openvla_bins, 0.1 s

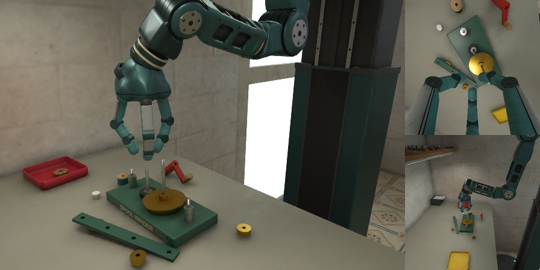R -103 24 551, -1 95 30, 97 8 -22, 28, tips 0 -23 152, 19 11 152, -19 11 152. Base. Camera 340, 0 -95 -31

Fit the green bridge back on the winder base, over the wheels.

128 128 128 128 128 128 51 128 128 128 128 128 128 128 128 128 128 128 128
